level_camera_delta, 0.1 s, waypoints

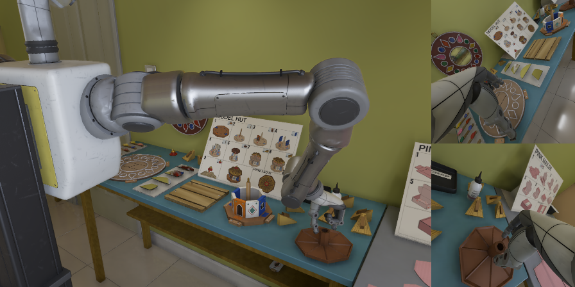R 319 581 846, 0 100 0, 97 0 23, 28, tips 13 20 134, 16 82 136, 7 47 80, -11 43 71. L -510 428 1328, 0 100 0, -91 0 -42, 104, tips 9 10 133, 25 -112 135, 6 -113 135, -11 -113 131. Base. Camera 650, -1 33 94, 100 3 0

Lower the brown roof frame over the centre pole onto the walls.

R498514499500500499501t500500500i500500500m500500499r500501499 L500500500500500499500t500500500m500500500
